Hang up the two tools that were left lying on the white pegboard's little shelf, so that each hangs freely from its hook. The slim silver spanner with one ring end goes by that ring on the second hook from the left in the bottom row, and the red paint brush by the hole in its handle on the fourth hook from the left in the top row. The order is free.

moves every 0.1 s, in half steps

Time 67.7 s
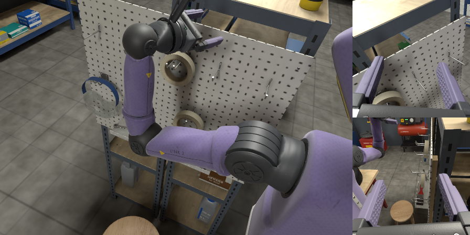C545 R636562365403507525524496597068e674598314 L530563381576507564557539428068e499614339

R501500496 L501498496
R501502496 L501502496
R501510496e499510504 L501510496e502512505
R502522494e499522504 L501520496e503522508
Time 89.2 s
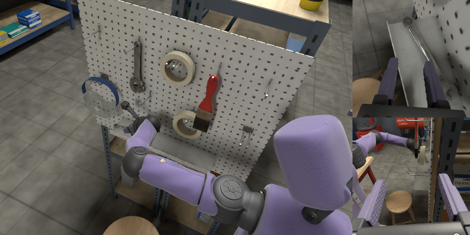C545 R636612365403507525525496597068e676650316 L476695420450572548566496575032e495641341

L479536561490470498500
L488522547494476500500
L497510531496482500500
L501502513498490499500
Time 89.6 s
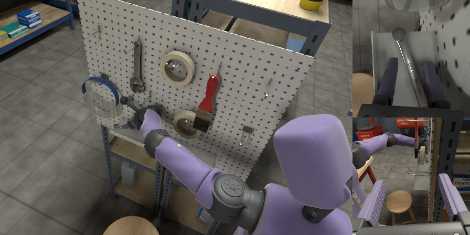C545 R637612365403507525524496597068e676650315 L474700430444575535553500585032e507644359

hold
hold
hold
hold
hold
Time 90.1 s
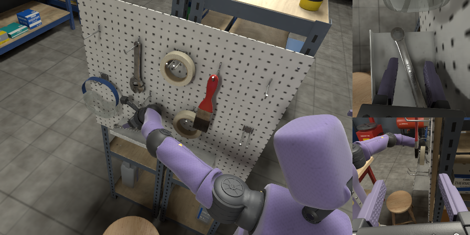C545 R636612365403507525524496597068e676650315 L474700430444575535553500585032e508644361

L504496495
hold
hold
hold
L502510494
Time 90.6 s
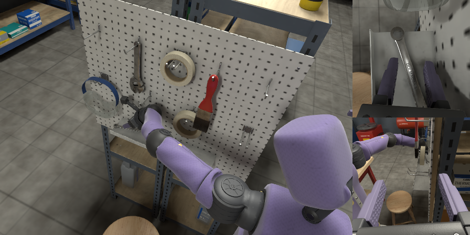C545 R636612365403507525524496597068e676650315 L474700430444575535553500585032e508644360

L502524494499500502500
L502526494
L501518496
L501508496
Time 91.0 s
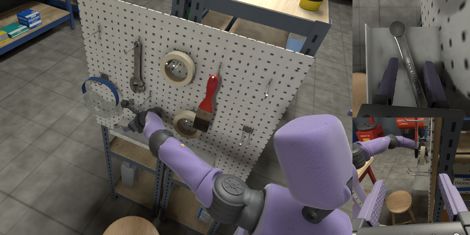C545 R637612365403507525524496597068e676650315 L474705430443574535553501585032e510647362

hold
hold
L502498494500500500468
hold
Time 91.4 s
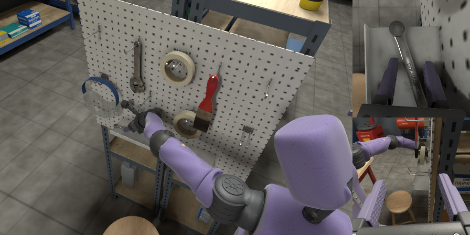C545 R636612365403507525524496597068e676650315 L474705430443574535553500585030e510647362

hold
hold
hold
hold
L503482497
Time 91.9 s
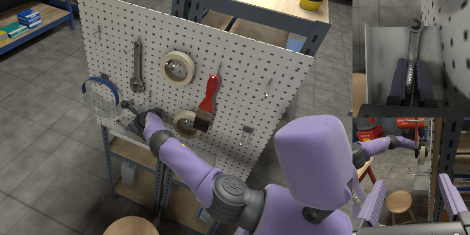C545 R637612365403507525524496597068e676650316 L474705430443574535553500585012e510647362

L503466493
L507458477502502501500
L511458461506508502500
L513462456511518504500
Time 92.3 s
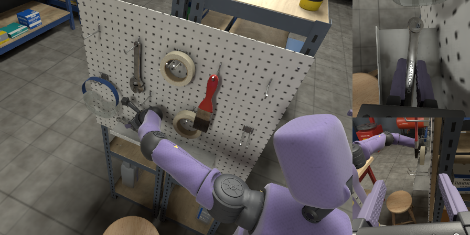C545 R636612365403507525524496597068e676650315 L475698426443573538555499583012e503643355

L512466457518526505500
L508468467519530505500
L507466475519532505500
L505464481519532505500e480506439
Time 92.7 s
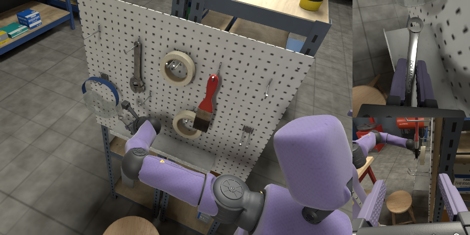C545 R636612365403507525524496597068e676650316 L477692420450565556570492571012e493641338

L502462484521532506500e484512440
L499462487521532506500e488504448
L498460489521532508500e493502457
L497460490521532508500
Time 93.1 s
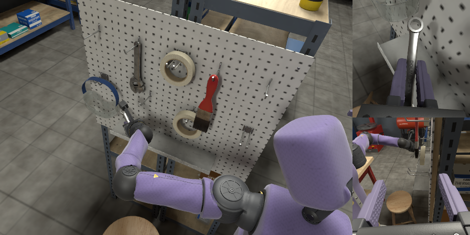C545 R636612365403507525524496597068e676650316 L477683417465552578587487548012e490643325

L497460492519530505500
L496460494519530505500
L496460494521532506500
L498460493521532506500
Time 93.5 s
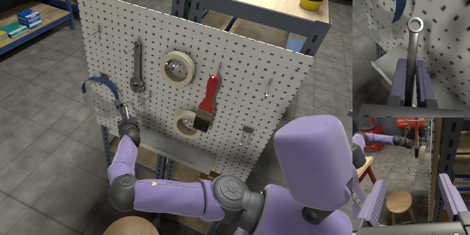C545 R636612365403507525524496597068e676650316 L476674416484538591596485523012e490641318

L498460493521530506500
L499462491519530507500e500476504
L500464489519532507500e501472515
L503466486521532506500e502476516
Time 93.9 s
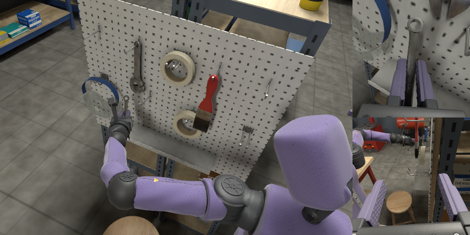C545 R636612365403507525524496597068e676650316 L475667414502525597599488501012e490635318

L506468483521530506500
L510470480521530506500
L516474476519532505500e501498515
L523480468519530505500e499502508
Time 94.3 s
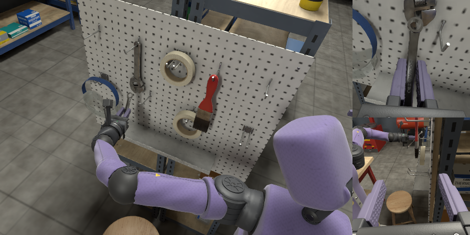C545 R636612365403507525524496597068e676650316 L477660410527509596596495473012e490633320

L529488464518526505500e499506497
L534496468512518502500
L537502476
L527504487
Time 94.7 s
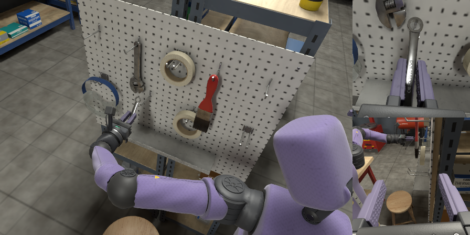C545 R636612365403507525524496597068e676649316 L484659404539501592592500461012e490633316

hold
L501498496
L501498496
hold
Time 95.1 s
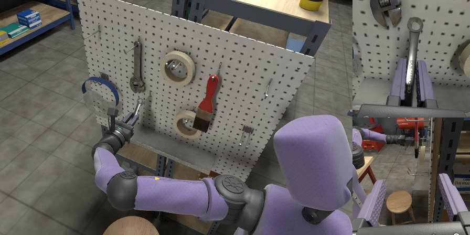C545 R636612365403507525524496597068e676649316 L485660404539502592592500461012e490633316

hold
L499504497
L498512499499498497500
L502514501
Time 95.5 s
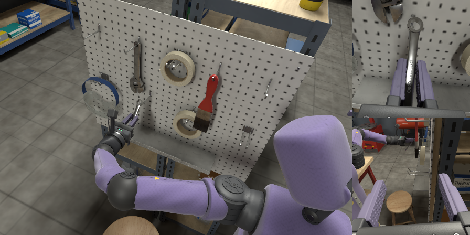C545 R636612365403507525524496597068e676649316 L485662404539502592592499461012e490634316

L503514503
L503510503503500499500
L504504501505500498500
L504502501507500498500
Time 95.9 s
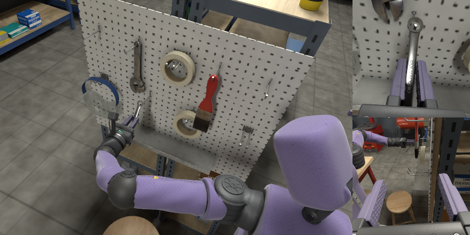C545 R636612365403507525524496597068e676649316 L485664405539499592592499461012e490636318

L503504499507500498500
L503502499507500498500
L504502501508500497500
L505508504510500495500
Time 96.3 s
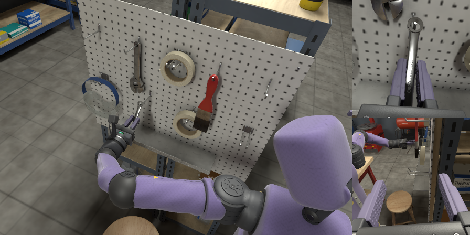C545 R636612365403507525524496597068e676649316 L486665406539492592592499461012e490639320

L504510506515500493500
L505514510521498491500
L508516514524496492500e508536540
L509510510521496495500e508532531
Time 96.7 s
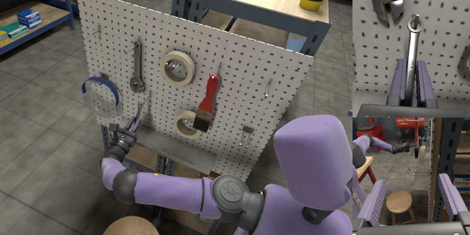C545 R636612365403507525524496597068e676649316 L487669409536475590593500462012e491646326

L506502507516494498500e506518524
L502492505513494499500e506488545
L504498506513494499500e515472574
L508510512517488496500
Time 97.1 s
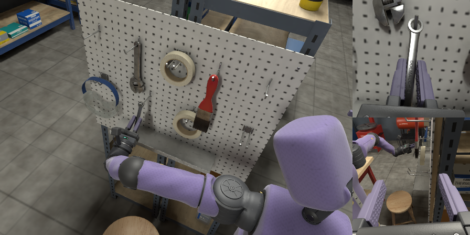C545 R636612365403507525525496597068e676650316 L487670411532465588594502467012e493644335

L511512517522484493500
L510506519524484494500
L511504517524484494500e534534551
L510502512519486494500e527532536
